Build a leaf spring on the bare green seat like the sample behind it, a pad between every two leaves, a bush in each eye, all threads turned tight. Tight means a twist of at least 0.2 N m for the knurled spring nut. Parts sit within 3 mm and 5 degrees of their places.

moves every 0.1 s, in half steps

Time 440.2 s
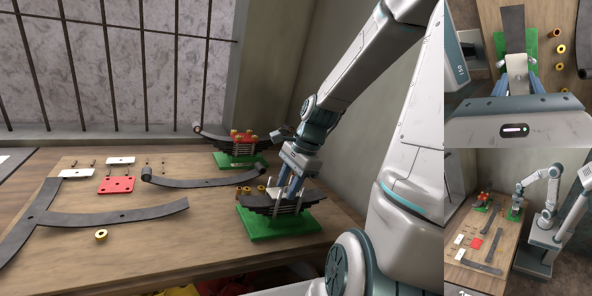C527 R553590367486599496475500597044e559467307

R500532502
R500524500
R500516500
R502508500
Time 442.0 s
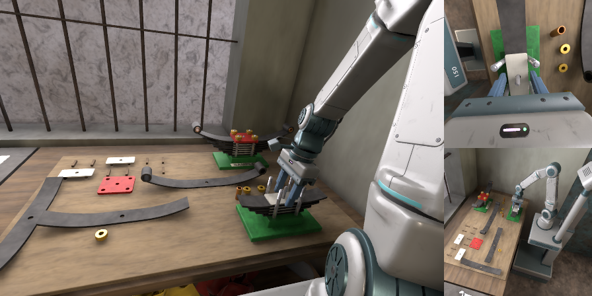C527 R553594367486599496475500597052e560469312

R500450500
R498422500
R486408497500504500500
R460410495500512500500
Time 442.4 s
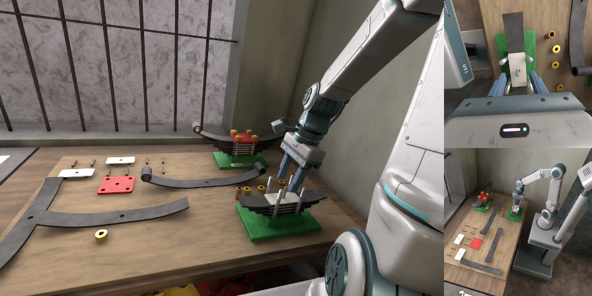C527 R552580367486599497476500597052e557466300

R430434492500518498500
R406472490498524498500
R393504489498530498500
R389520489500532498500
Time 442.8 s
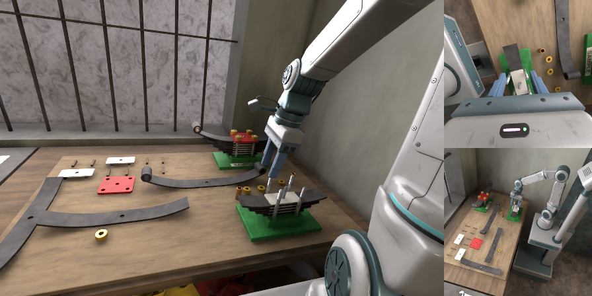C527 R535572366488599498492501600052e553465293

R389524489500530498505
R389524487500530498500
R391526489500532498500
R391524489500532498500
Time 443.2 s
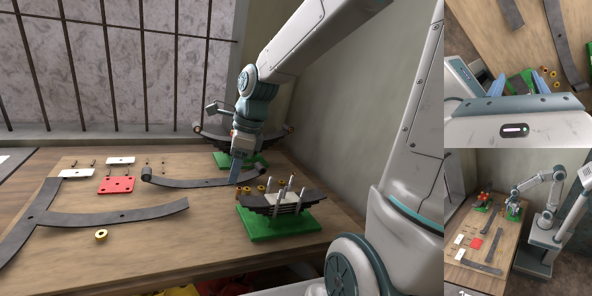C527 R512577364490599501514500599057e551466300

R391524489500532498500
R389524489500532498500
R389524487498532500500
R389524487498532500500
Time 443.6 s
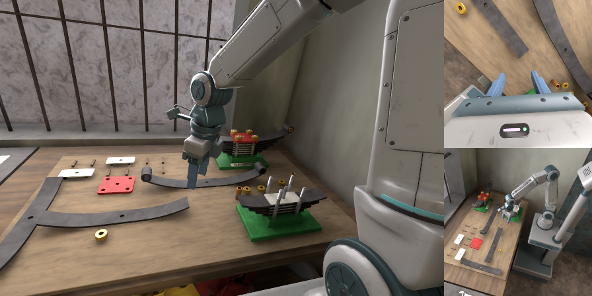C527 R489582362492600503535500594057e544469312

R391524489500532498500
R391524489500530498500
R389524487498530498500
R391524487498532500500
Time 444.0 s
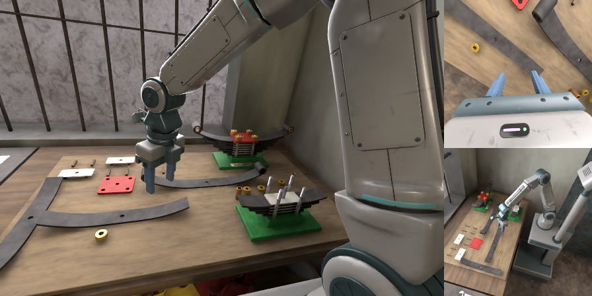C527 R466587360495600503554500584057e531476323

R389524487500532500500
R391524487500532498500
R389524487498530498500
R389524487498530500500
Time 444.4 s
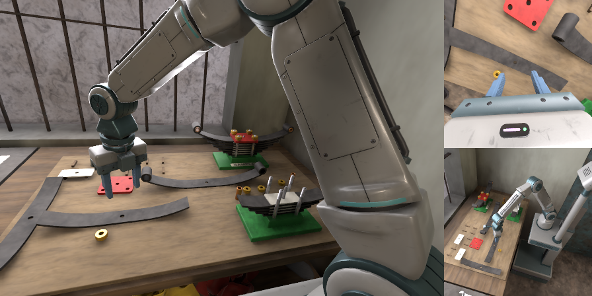C527 R443592358497600503572500570057e513485327

R391524487498530500500
R391524487498532500500
R389524487498532500500
R389524487498530500500
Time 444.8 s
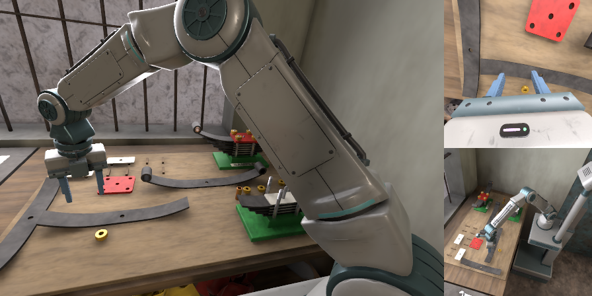C527 R421597356499600502585500552057e496498328

R391522487498528500500
R395522488498528500500
R404520490498526500500
R418518491498522500500
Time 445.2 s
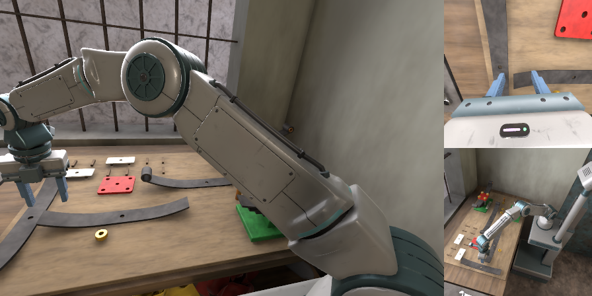C527 R399602353501600500594499534057e479518326

R436512495500518502500
R456508496500512502500
R474502498500506502500
hold
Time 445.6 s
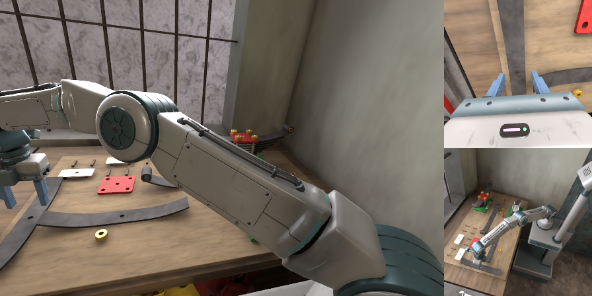C527 R389604353500600500597500525057e472532324

hold
R500500500
hold
hold
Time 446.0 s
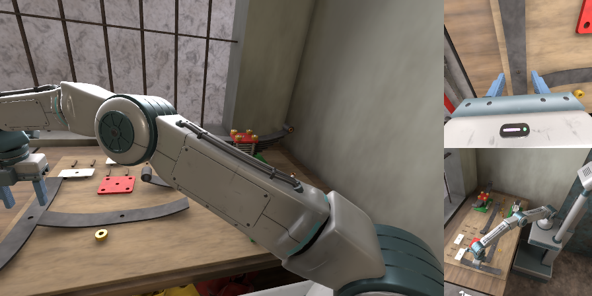C527 R389604353500600500597500525057e471533323

hold
R500498500500502500500
hold
R500500500500500500500
hold
R502506500
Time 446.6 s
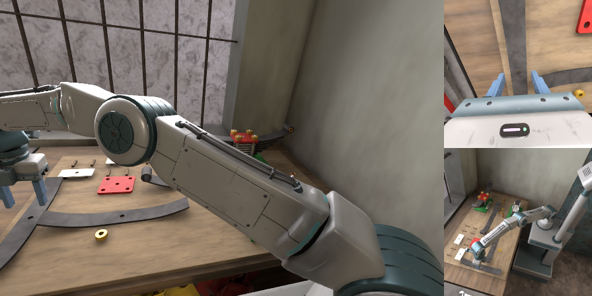C527 R389604353500600500597500525057e471533323

R502518498
R502532498
R502540498500502500500
R500538498
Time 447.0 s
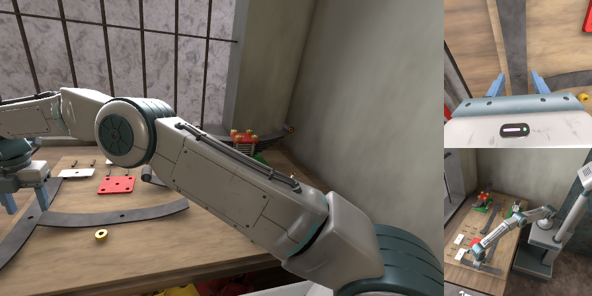C527 R389610352500600500597500524057e471534324

R500528498
R500518500
hold
hold
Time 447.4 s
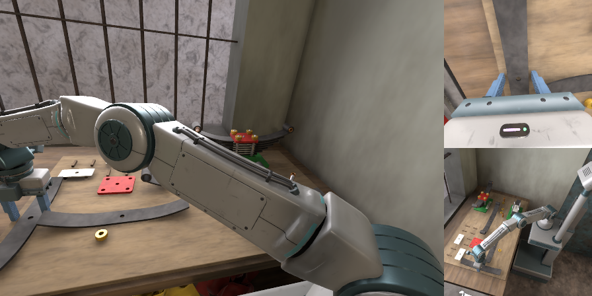C527 R389614352500600500597500524057e471536324

R500498500500500500476
hold
hold
hold
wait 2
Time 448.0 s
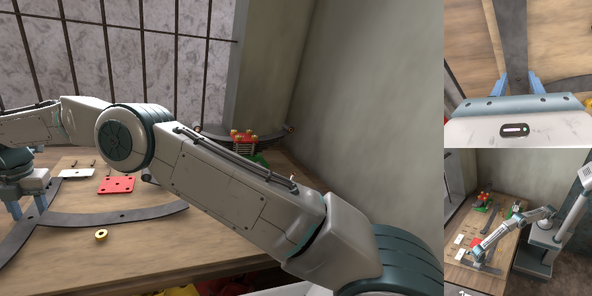C527 R389614352500600500597500524045e470536324

R502478500
R506454500
R518420501500496500500
R536400503500490500500
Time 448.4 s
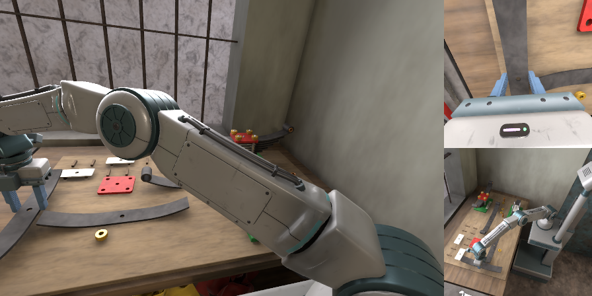C527 R391604352500600500597500526045e472531324

R564404507500482500500
R589424511500476500500e579378520
R607450513500472500500
R615464513500468500500
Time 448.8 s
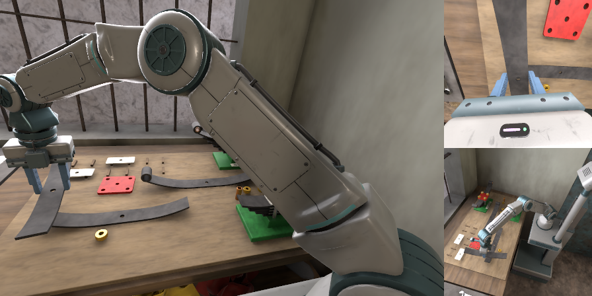C527 R409591354500600501590500543045e487507327

R617476511498468500500
R617478511498468498500
R617478513500468498500
R617478513500468498500
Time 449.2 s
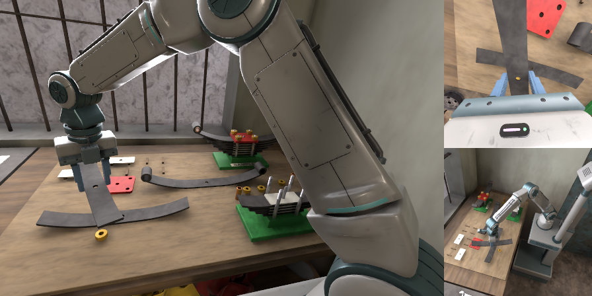C527 R433588356500600501578500563045e505490327

R619478514500468500500
R619480514498470500500
R617480513498470498500
R617480513500468498500
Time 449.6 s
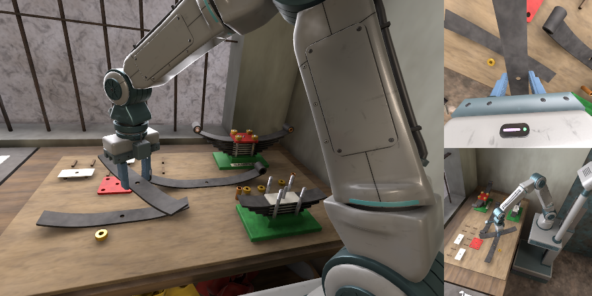C527 R457584358500600500561500579045e522479325

R615478513500468498500
R617478513500468500500
R617478513500468500500
R617480513500468498500
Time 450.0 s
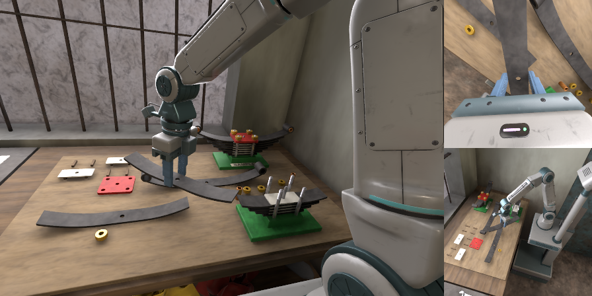C527 R481581360499600501541500591045e537472317

R617480513498468498500
R615480513498470498500
R617478513500470498500
R617478513500468498500
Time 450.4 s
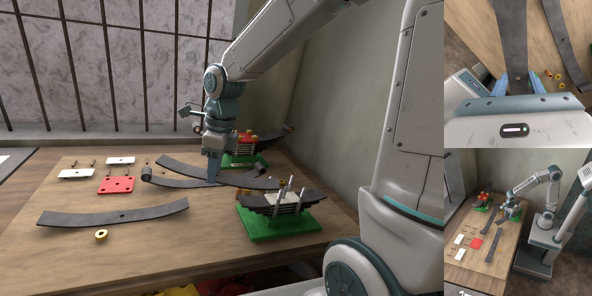C527 R505577362500600500519500598045e547467306

R617478513500468498500
R617480515500468500500
R617480513500468500500
R615478513500468498500
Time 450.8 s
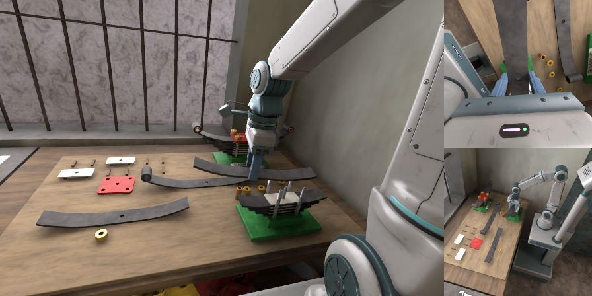C527 R529574365499600500496500600045e552466296

R613480513500468498500
R605484514500470498500
R585502511500478498500
R559520509500484498500
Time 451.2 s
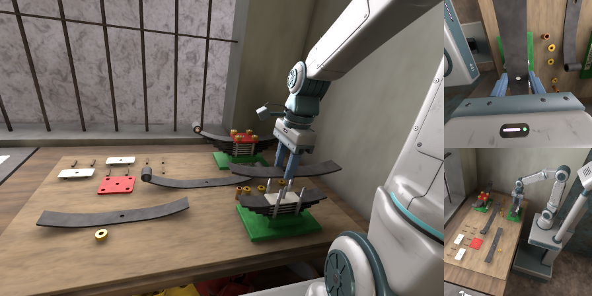C527 R549573366500600500477500597045e554465293

R532530505
R514524503500496500500
R502512500
hold
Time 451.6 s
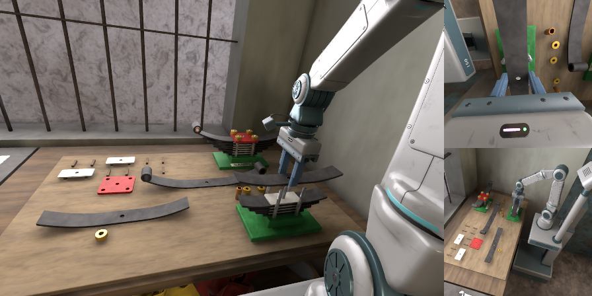C527 R552578367500600500474500597045e555466296

hold
hold
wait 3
R500506500
R500518500
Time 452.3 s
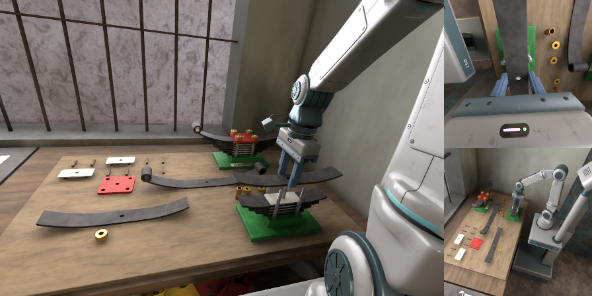C527 R552579367500600500474500597045e555466297

R500526498
R500526498
R500526500
R500528500
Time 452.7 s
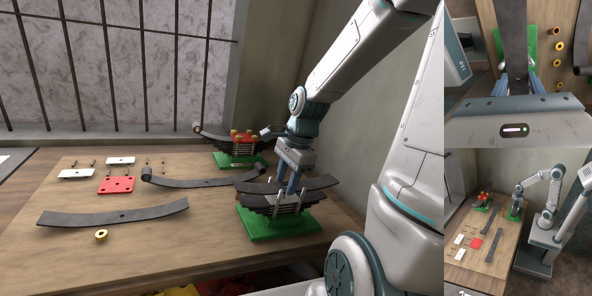C527 R552586367500600500474500597045e555466302

R500534500
R500534500
R500528500
R500518500
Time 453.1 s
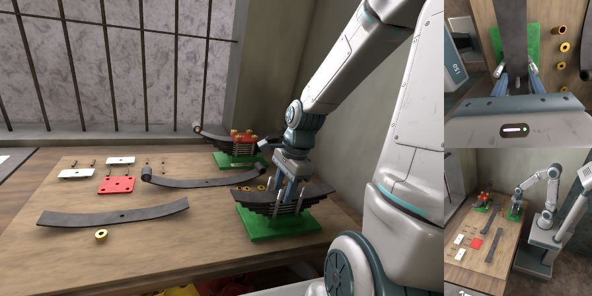C527 R552593367500600500474500597045e556468308

hold
hold
hold
R502502500500502500510
R502502500500502500508
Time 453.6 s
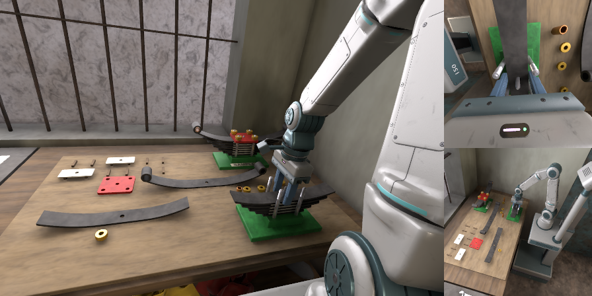C527 R552593367500600500475500597055e556468309

hold
hold
R500488498
R500468498
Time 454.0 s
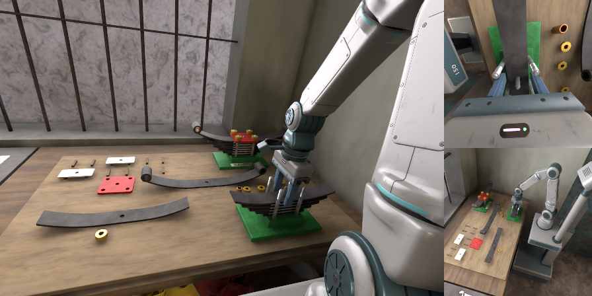C527 R552593367500600500475500597053e556468309

R498440500
R496412502500498500500
R477404508502492498500
R450418520502482494500
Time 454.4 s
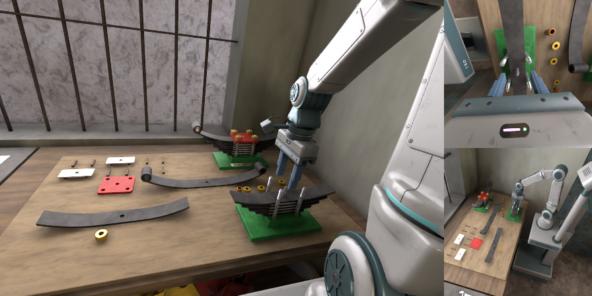C527 R550577367500600501473499596053e554466296

R421454532503474488500
R404494542503468486500
R398520544505466488540
R396530546507464489540
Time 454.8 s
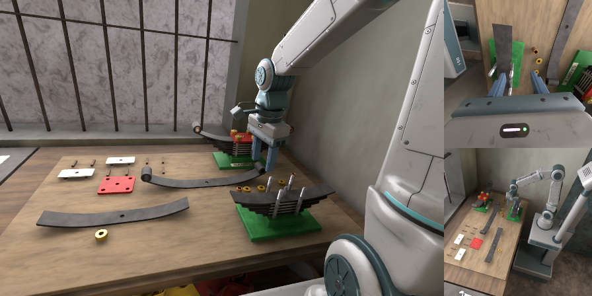C527 R532573375508600504454501589061e552467303

R396532546509464489540e479520583
R394532546509464489519
R396532546511466491500
R394532546511466491500
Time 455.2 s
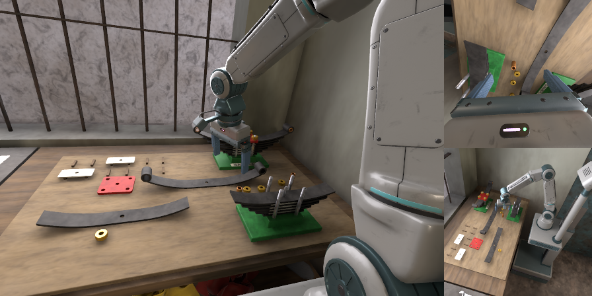C527 R511580385515598513433501574110e546471320

R392532545511464491500
R394532546511464493500
R394532546513464493500
R394530546515466493500
